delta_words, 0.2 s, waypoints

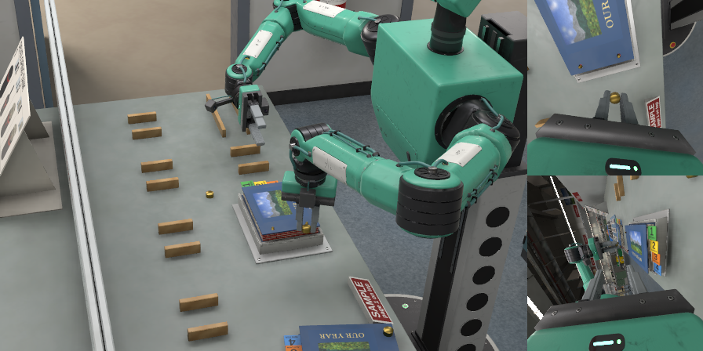R 21 1016 1665, 28 16 -95, -3 99 16, 44. L 123 1064 1368, 0 100 -1, 99 0 -17, 19. Base. Camera 1170, 2 57 82, 100 -3 0

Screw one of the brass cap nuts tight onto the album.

R away 1 L right 3 up 2 away 40 cw 3 close 19 B500500500
